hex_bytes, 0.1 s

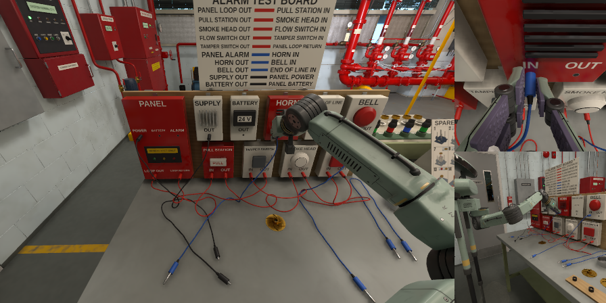R 182 308 614, -2 62 78, 100 0 2, 13. Base. Camera 569, 0 53 85, 100 0 0

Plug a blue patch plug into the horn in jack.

7FD8017F6800800800CCE800800800
